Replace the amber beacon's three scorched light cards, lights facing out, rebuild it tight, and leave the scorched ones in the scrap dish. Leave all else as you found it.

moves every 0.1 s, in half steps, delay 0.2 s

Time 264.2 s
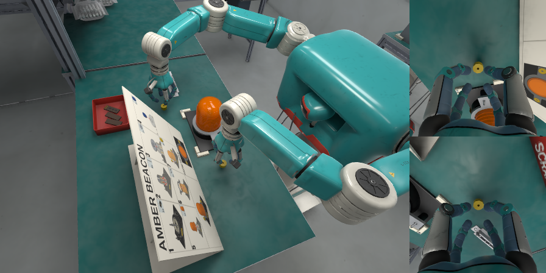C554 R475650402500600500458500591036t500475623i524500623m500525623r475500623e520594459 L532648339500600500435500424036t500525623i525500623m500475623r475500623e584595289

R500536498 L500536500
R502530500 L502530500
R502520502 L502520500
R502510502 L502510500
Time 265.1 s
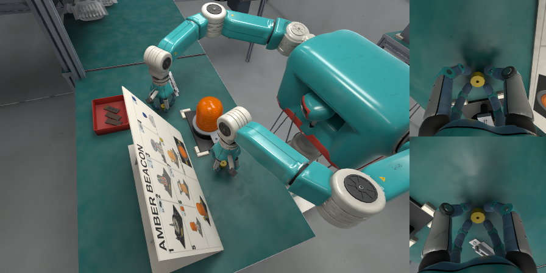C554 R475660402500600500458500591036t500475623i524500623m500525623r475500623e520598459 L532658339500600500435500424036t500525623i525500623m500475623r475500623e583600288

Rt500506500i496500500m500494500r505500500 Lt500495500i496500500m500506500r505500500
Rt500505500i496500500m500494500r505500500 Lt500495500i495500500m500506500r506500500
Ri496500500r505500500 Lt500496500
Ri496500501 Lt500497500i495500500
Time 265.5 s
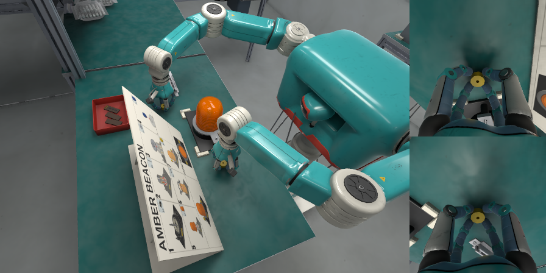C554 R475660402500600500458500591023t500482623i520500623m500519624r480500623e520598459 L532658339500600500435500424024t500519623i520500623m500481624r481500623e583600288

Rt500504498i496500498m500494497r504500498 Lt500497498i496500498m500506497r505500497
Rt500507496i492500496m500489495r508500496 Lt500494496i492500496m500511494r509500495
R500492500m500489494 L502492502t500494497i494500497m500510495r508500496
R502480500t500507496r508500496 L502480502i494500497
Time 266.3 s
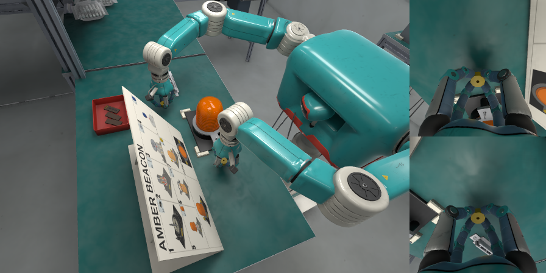C554 R475653402500600500458500591019t500484623i516500622m500516623r484500622e520595459 L531651339500600500436500423019t500517623i517500622m500484623r484500622e583596289

R514404500500482500500i491500496 L488440554500480500500
R526422499500462500500e508462506 L483460581500472500500
R536452499500440500500e508472514 L483478585498470500500
R546476496500422500500 L486490567498476500500
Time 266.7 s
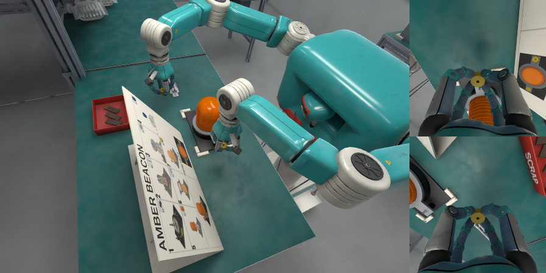C554 R477635402500600500445500584018t500484623i516500622m500516623r484500622e521587459 L529639351500600501448501415019t500517623i517500622m500484623r484500622e580590300

R554490494500412500500 L491496540500484500500
R554498496500408500500 L497498518
R554498496500408500500
R556496494500408500500
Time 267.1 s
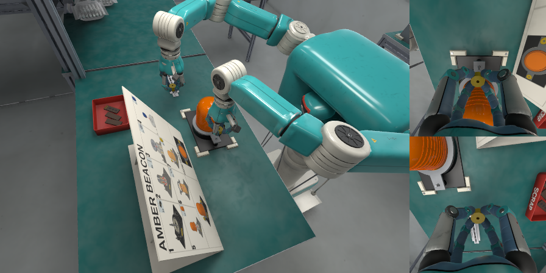C554 R487632401500600500407500536018t500484623i516500622m500516623r484500622e523586464 L526638360501600500459500409019t500517623i517500622m500484623r484500622e578589311

R554498494500408498500
R554498496502408498500
R554498496500408500500e504498512
R556498496500408500500e504496510
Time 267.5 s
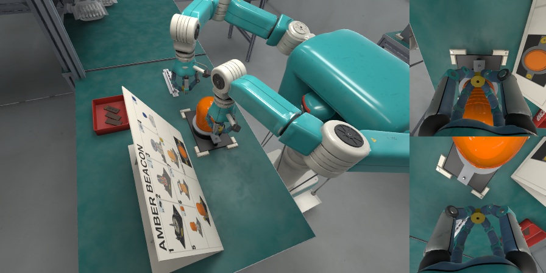C554 R499632399500600500405500469018t500484623i516500622m500516623r484500622e523587467 L526638360501600500459500409019t500517623i517500622m500484623r484500622e578589311

R552502494500412500500
R544512494500424500500
R534524497500442498500
R522534499502466498500
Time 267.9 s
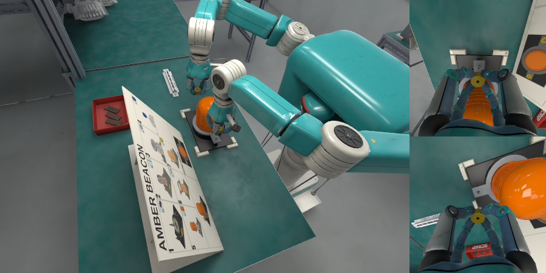C554 R510634398500600500442500418018t500484623i516500622m500516623r484500622e524587469 L527638360501600500459500409019t500517623i517500622m500484623r484500622e578590311

R510530500500484500500
R504514500
hold
hold
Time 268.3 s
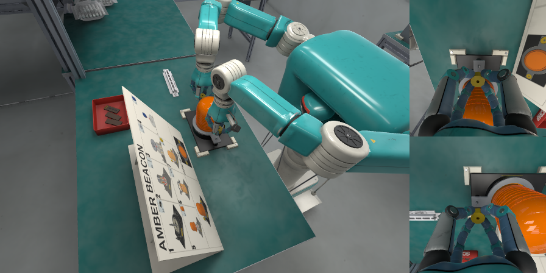C554 R512640398500600500457500410018t500484623i516500622m500516623r484500622e523590469 L526638360501600500459500409019t500517623i517500622m500484623r484500622e578590310

hold
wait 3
R502510502 Lt500494497i495501498r507501497
R500522504
R500526504
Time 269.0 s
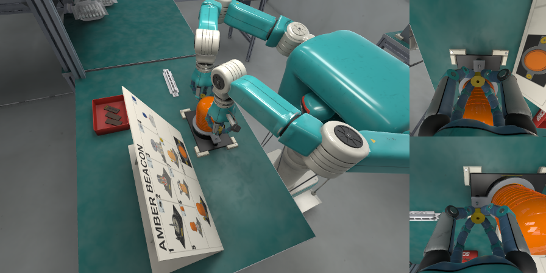C554 R512641398500600500457500410018t500484623i516500622m500516623r484500622e523590469 L527638360501600500459500409019t500517623i517500622m500484623r484500622e578590310

R502520502
hold
R502500500
Li494501498r507501497
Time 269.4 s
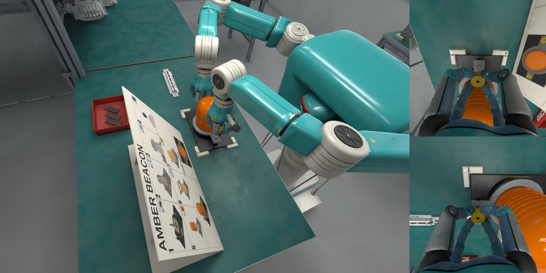C554 R512645398500600500457500410018t500484623i516500622m500516623r484500622e523593470 L526638360501600500459500409019t500516622i517500622m500484623r484500622e578590310

hold
hold
R502502500 Li494501497r507501497
R502506500 Li494501497r507501497
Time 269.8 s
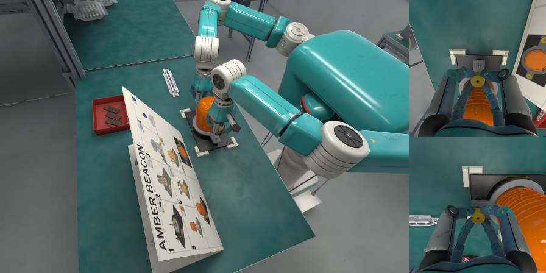C554 R512645398500600500457500410018t500484623i516500622m500516623r484500622e523593470 L526638360501600500459500409019t500516622i517500622m500484623r484500622e578590310

R502508502 Li494501497r507501497
R500508502 Li495501498r507501497
R500508502t500509496i491499496r509499496 Li495501498r507501497
R502508500 Li494501498r507501497
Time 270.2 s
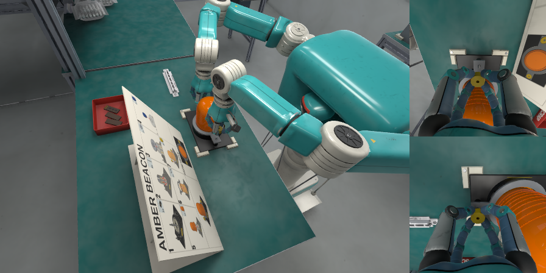C554 R512648398500600500457500410018t500484623i516500622m500516623r484500622e523594470 L527638360501600500459500409019t500516622i517500622m500484623r484500622e578590310

R502508500i491499496r509499496 Li494501498r507501497
R502506500i491499496m500487493r509499496 Li494501498r507501497
R502496500i491499496r509499496 Li494501497r507501497
Ri491499496r509499496 Li494501497r507501497
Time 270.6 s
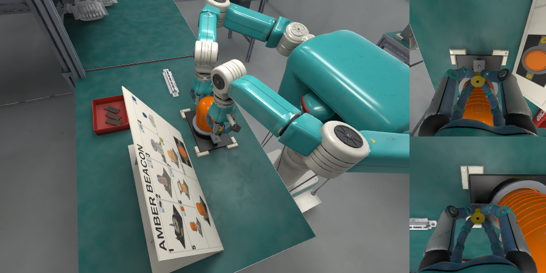C554 R512649398500600500456500410018t500484623i516500622m500516623r484500622e523594470 L527638360500600500459500409019t500516622i517500622m500484623r484500622e578590310

Ri492499496r509499496 Li494501497r507501497
Ri491499496r509499496 Li494501498r507501497
Ri492499496r509499496 Li494501498r507501497
Ri492499496r509499496 Li494501498r507501497
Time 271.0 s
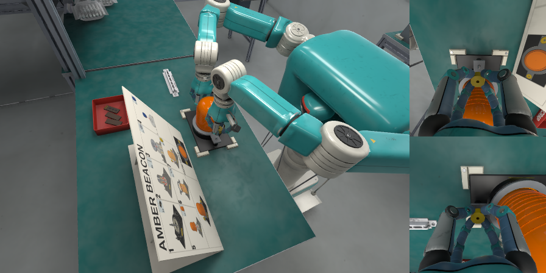C554 R512649398500600500457500410018t500484623i516500622m500516623r484500622e523594470 L526638360501600500459500409019t500516622i517500622m500484623r484500622e578590310

R502498500498500500500t500507497i494499497m500490496r507499497 Li494501497r507501497
R502498502490502496500t500502499i498500499m500497499r502500499 Li494501497r507501497
R500498504480506493500t500499500i501500500m500501500r499500500 Li494501497r507501497
R500500504476512491500t500500499i499500500m500500499r501500500 Li494501497r507501497
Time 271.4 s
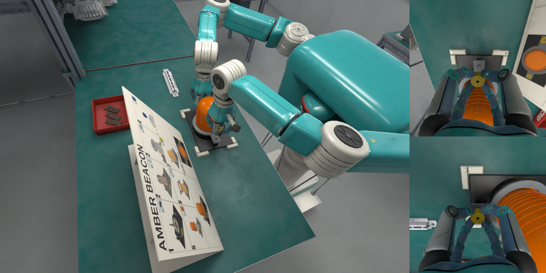C554 R512649398501600497456498410019t500484623i517500622m500516623r484500622e523595471 L527638360501600500459500409019t500516622i517500622m500484623r484500622e578590310

R500500504476522487500t500501500i499500500r501500500 Li494501498r507501497
R500500504477538483500t500501500m500498500r501500500 Li494501498r507501497
R500500504479558479500m500498500 Li494502498r507501497
R502500502483578469500i498500499 Li494502497r507502497
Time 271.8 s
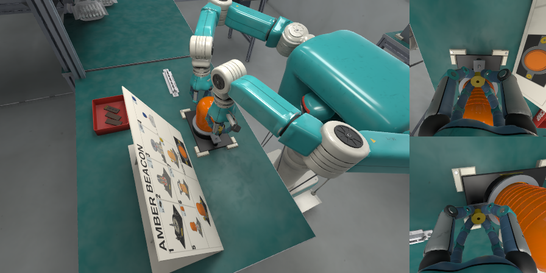C554 R512649399508597479440488421022t500483623i518500623m500518623r483500623e527597480 L527638360501600500459500409019t500516622i517500622m500484623r484500622e578590310

R502500502487594460500m500497499 Li494502497r507502497
R502500502497600460500e513494522 Li494502497r507502497
R502498500509600462500t500502500i497500499r503500499 Lt500493497i494502497r507502497
R502498500513600462500t500502499i496500498m500497499 Li494502498r507502497
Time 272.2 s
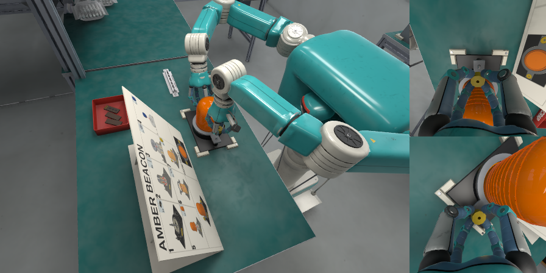C554 R512650399513592463403504475021t500483623i519500623m500518623r482500623e530597486 L526638360501600500459500409019t500516622i517500622m500484623r484500622e578589310

R502498500515602459500r504500498 Li494502498r507502497
R502496502515600459500i496500498m500496498e502488498 Li494502498r507502497
R502498502515602459500t500503499r505500498 Li494502497r507502497
R502498500513602460500 Li494502497r507502497
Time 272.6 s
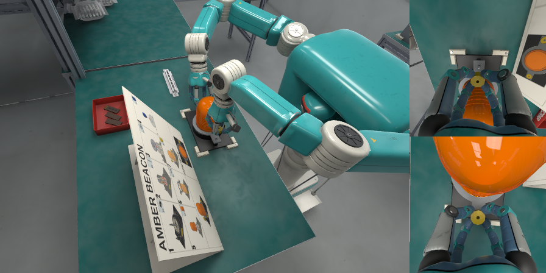C554 R512650399513592463417531547022t500483623i518500622m500518623r482500623e530595486 L526639360501600500459500409019t500516622i517500622m500484623r484500622e578590311

R502496500513600460500r505500498 Li494502497r507502497
R502496500515600461500t500504498m500495498e502484500 Li494502497r507502497
R502496500515600461500i496500499 Li494502497r507502497
R502496502515602459500r505500498 Li494502498r507502497
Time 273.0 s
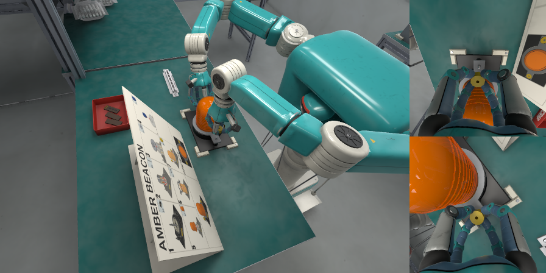C554 R512650399513592463482539590021t500483623i517500622m500518623r483500622e531593486 L526638360501600500459500409019t500516622i517500622m500484623r484500622e578590310

R502496502515600459500t500504498m500494498 Li494502498r507502497
R502496500515602459500 Li494502498r507502497
R502498500515602459500 Li494502497r507502497
R502498500513600460500t500504498m500493498e502486498 Li494502497r507502497
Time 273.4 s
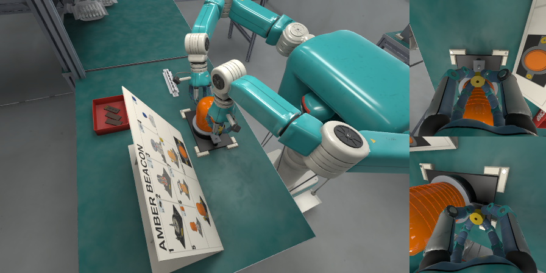C554 R512650399512592463558523578021t500483623i517500622m500518623r483500623e531591486 L526638360501600500459500409019t500516622i517500622m500484623r484500622e578590310

R504498500513600460500t500504498r506500497 Li494502497r507502497
R504498500515602459500t500504498r507500497 Li494502497r507502497
R504498500515600459500 Li494502498r507502497
R502498500515600459500m500493497 Li494502498r507502497
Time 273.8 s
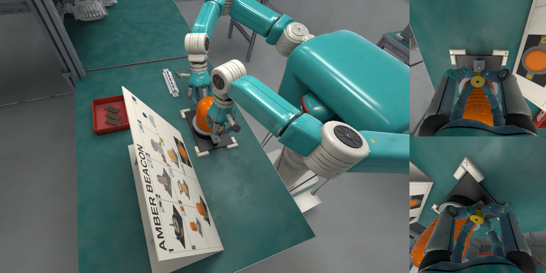C554 R512650399512592463598494517020t500484622i517500622m500517623r482500623e531588485 L526638360501600500459500409019t500516622i517500622m500484623r484500622e578590311

R502498500515602459500t500504499i495500499 Li494502498r507502497
R504498500515602459500m500493496r507500496e502486498 Li494502497r507502497
R504500500513600460500i494500498r507500496 Li494502497r507502497
R504500500513600460500 Li494502497r507502497
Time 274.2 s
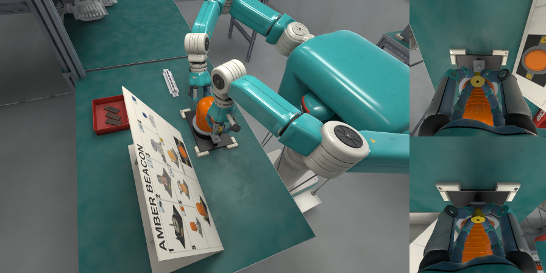C554 R512649399512592464577468445020t500484622i518500623m500517624r483500622e531586485 L526638360501600500459500409019t500516622i517500622m500484623r484500622e578590311

R504500500513598460500m500492495 Li494502497r507502497
R504500500513584466500i494500497 Li494502498r507502498
R504500498509566472500t500503500m500491495r506500498 Li494502498r507502498
R504500498505538484500 Li494502498r507502497
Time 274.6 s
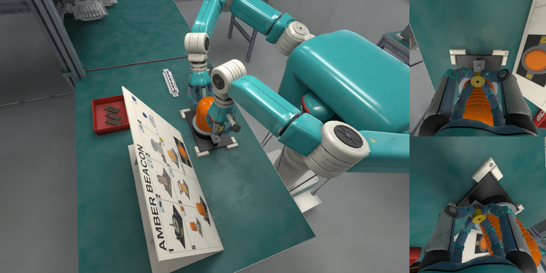C554 R512649399512592464514462409021t500484622i517500623m500518623r484500621e532584484 L526638360501600500459500409019t500516622i517500622m500484623r484500623e578590310

Rm500490495 Li494502498r507502497
Rt500504499i494500496r505500499 Li494502498r507502497
Li494502497r507502497
R502496500500500500500m500490495 Li494502497m501509496r507502497
